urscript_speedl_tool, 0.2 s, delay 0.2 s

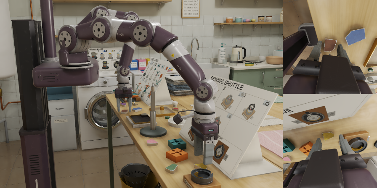R 197 411 888, -1 100 0, 24 0 -97, 60. L -104 439 1592, 0 100 0, 100 0 -4, 54. Base. Camera 461, 0 22 98, 100 2 0

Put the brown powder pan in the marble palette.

speedl(in_tool([0.000, 0.000, 0.000, 0.00, 0.00, 0.00]), a=5) # right
rq_move(92) # right
speedl(in_tool([0.000, -0.001, 0.003, 0.00, 0.00, 0.00]), a=5) # left
rq_move(217) # left
set_base([0.000, 0.000, 0.00])
